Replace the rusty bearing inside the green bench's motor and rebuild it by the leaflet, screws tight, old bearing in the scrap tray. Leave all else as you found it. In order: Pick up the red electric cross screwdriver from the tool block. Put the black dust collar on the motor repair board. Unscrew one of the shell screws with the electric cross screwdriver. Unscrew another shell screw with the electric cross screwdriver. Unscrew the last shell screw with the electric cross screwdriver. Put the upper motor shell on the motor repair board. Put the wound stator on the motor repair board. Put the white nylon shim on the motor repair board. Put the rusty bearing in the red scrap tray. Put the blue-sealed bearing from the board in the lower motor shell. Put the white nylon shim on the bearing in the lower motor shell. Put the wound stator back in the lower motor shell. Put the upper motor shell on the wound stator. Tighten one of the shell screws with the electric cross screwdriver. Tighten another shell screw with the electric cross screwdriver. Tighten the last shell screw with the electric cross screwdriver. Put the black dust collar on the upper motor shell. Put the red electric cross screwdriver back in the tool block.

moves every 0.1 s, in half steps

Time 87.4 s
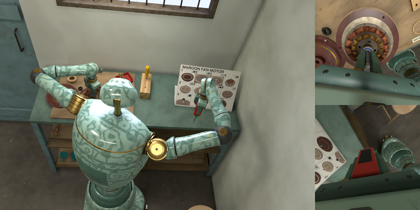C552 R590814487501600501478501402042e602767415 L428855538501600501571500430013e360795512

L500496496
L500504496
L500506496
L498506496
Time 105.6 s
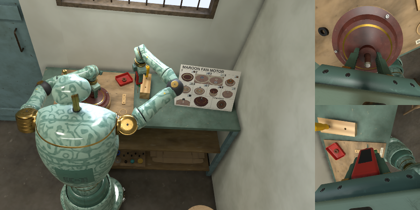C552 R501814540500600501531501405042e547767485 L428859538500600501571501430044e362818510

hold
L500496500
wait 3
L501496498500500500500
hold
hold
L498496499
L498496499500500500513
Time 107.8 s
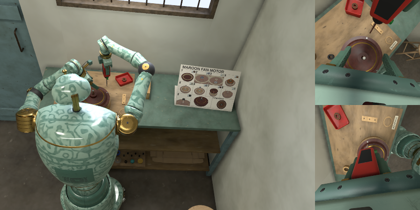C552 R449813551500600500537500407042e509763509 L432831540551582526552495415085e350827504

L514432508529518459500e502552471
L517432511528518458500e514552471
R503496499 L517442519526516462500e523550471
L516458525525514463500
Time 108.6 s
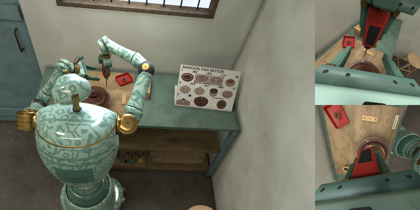C552 R449814551500600501537501407042e508763509 L436816545580550532537501407085e354841496

hold
hold
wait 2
R499494497 L502500497
hold
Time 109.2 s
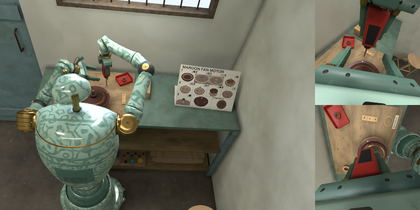C552 R449813551500600501537501407042e508763509 L436816545581550532536501407085e354842495

L501498498
hold
R501498498
L506502501
L525514509
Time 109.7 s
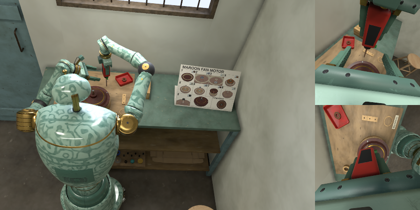C552 R449813551500600501537501407042e508763509 L437816546581550532536501407085e355842495

L545526518
L554532526
L553532527
L537524525
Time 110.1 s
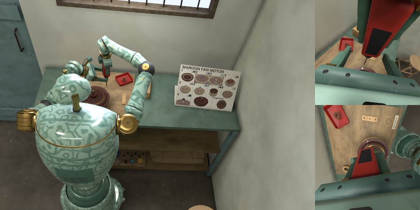C552 R449813551500600501537501407042e508763509 L449823551581550531536500407085e364844495

R499496497 L517514523e525502500
L500504525
L494500524
R500496496500500500500 L493498517
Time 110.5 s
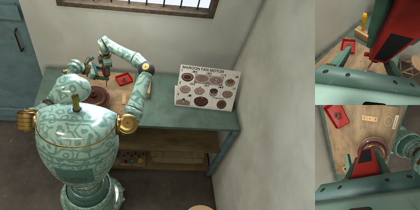C552 R449813551500600501537501407042e508763509 L449824556581550531536500407086e367843496

hold
hold
L497498498
L491492483
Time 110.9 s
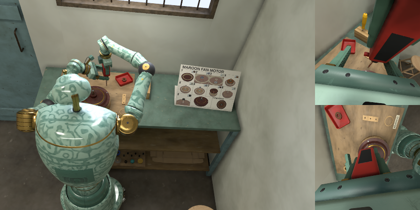C552 R449813551499600502536502407042e509763509 L449824556581550532536501407085e367843496

L482484467
L459468454
R498502499 L434460454498500503461
R498526499500506500500 L407480469491494516500e423474507
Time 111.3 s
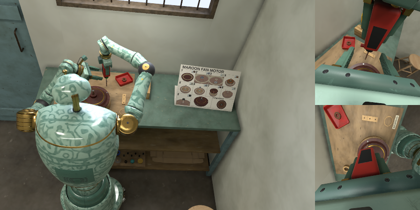C552 R449814551500600501536501407042e509763509 L438818548579552532538501407055e358842496

R499550497500512500500 L390510485482490529500e413460509
R501556498500512500500 L383526492476486535500e405448507
R501546498500510500500 L379528492473484536500e403440501
R501524498 L377528491473484536500e409436495
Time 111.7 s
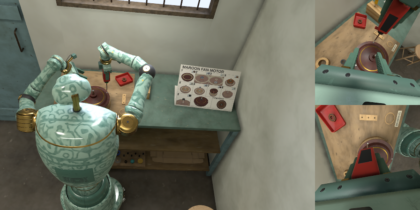C552 R449826551500600501529501404042e510769511 L413824547561574530548496412046e339833497

L375526490473486536500e416434490
L375524490475486537500e424434485
L375524490475484537500e432436483
L375524490474484538500e442438481
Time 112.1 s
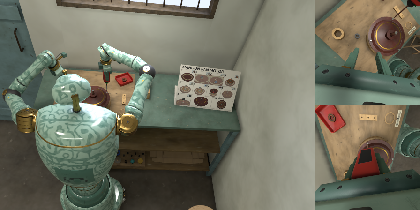C552 R449826551500600501529501404042e510770511 L387829546536591521559496419046e322820494

R499498497 L373524489474484538500e450440479
L374524487473484536500e457444478
L379524488473484536500e465452481
R501496498 L397524488478486531500
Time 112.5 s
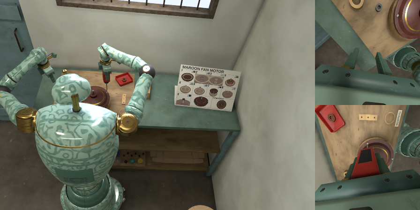C552 R449826550500600501529501404042e510770511 L361835544510599507568498427046e313809489

L422524491484490525500
L456516494491494516500
L483506497496498507500
hold
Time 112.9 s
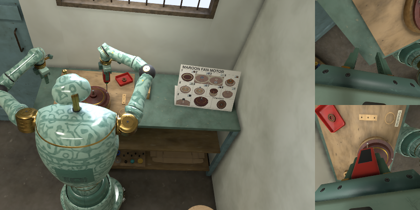C552 R449826550500600501529501404042e510770511 L353838544500600501571500429046e311806488

hold
R498504499
R498512499
R498514499
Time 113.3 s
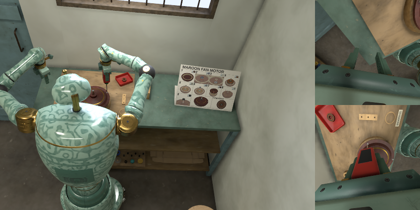C552 R449828551500600501529501404042e510771511 L353838544500600501571501429046e311806488

R501512498
R501508498
R500508500
R500510500
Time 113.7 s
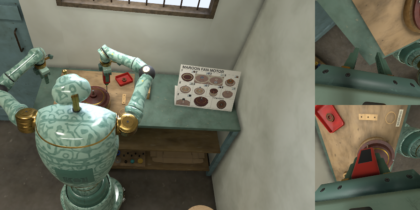C552 R449829550500600501529501404042e510772512 L353838543500600501571501429046e311806488

R500512500
hold
hold
R500512500
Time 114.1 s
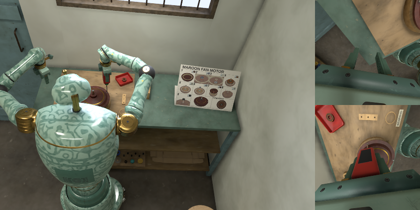C552 R449829550500600501529501404042e510772512 L353838543500600501571501429046e311806488

hold
R500514500
hold
hold
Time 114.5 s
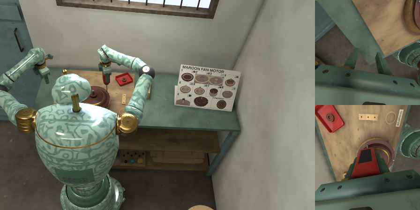C552 R449829550501600501529501404042e510772512 L353838543500600501571501429046e311806488

hold
hold
hold
hold
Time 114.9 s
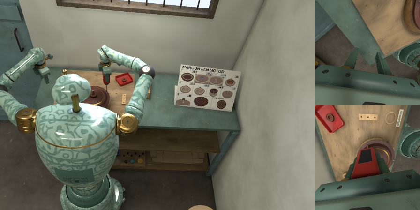C552 R449829550501600501529501404042e510772512 L353838543500600501571501429046e311806488

R500512500
hold
R500512500
hold
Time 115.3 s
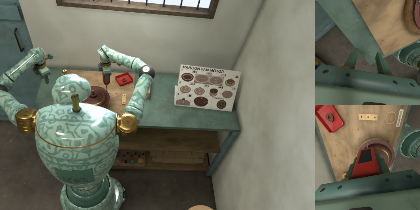C552 R449830550501600501529501404042e510772512 L353838543500600501571501429046e311806488

R500512500
hold
R500512500
hold
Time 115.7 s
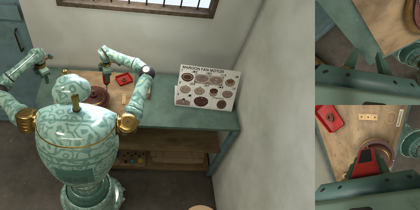C552 R449830550501600501529501404042e510772512 L353838543500600501571501429046e311806488

R500512500
hold
hold
hold
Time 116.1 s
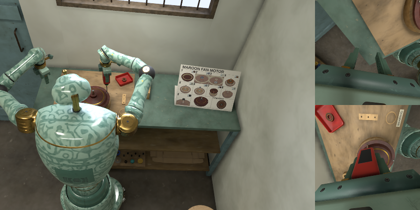C552 R449830550500600501529501404042e510772512 L353838543500600501571501429046e311806488

hold
hold
R500512500
hold
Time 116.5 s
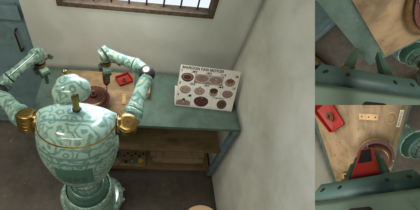C552 R449830550501600501530501405042e510772512 L353838543500600501571501429046e311806488

hold
hold
hold
hold
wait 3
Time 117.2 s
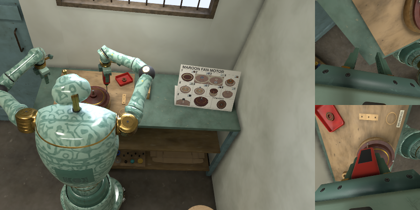C552 R449830550501600501530501405042e510772512 L353838543500600501571501429046e311806488

R500504500501498503500
R500494500501492503500
R500476500
R496454500
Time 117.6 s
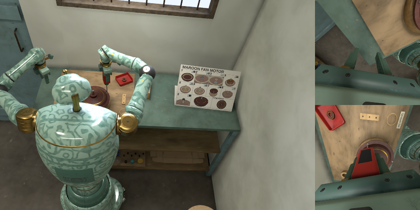C552 R449829551500600501534501406042e510771511 L353838544500600501571501429046e311806488

R477450496500502500500
R453460494500504500500
R424476497500506500500
R406490496500508500500
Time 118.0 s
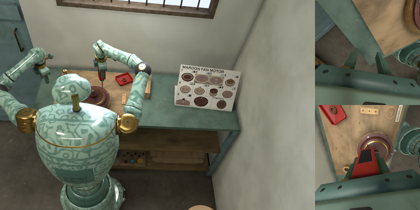C552 R440820550500600501531501405042e502767512 L353838544500600501571501429046e311806488

R398496494500510500500
R396498493500510500500
R398502494502510501500
R403510494502510501500
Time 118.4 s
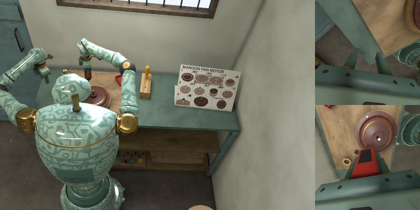C552 R418821550500600501524501403042e480768513 L353838544500600501571501429046e311806488

R429522495502508501500
R458530497502506501500
R482520499
R497506498
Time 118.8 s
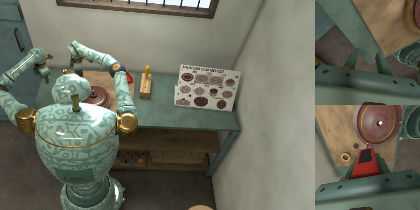C552 R407826550500600501520501402042e469772512 L353838544500600501571501429046e311806488

hold
R501498498
hold
R501506498
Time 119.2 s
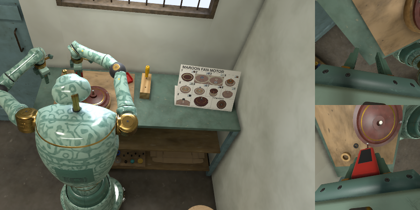C552 R407826550500600501520501402042e470772512 L353838544500600501571501429046e311806488

R501512498
R501512498
R501510498
R501510498
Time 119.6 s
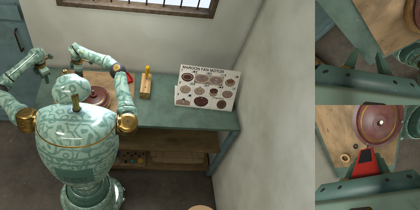C552 R407829550500600501520501402042e470774513 L353838544500600501571501429046e311806488

R501510498
R499512497
R500514500
R500514500
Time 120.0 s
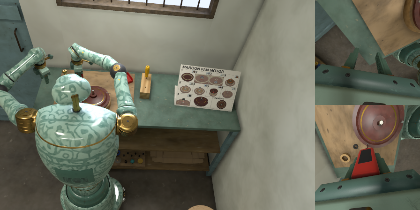C552 R407829549500600502520502402042e470774513 L353838543500600501571501429046e311806488

hold
hold
hold
R500514500
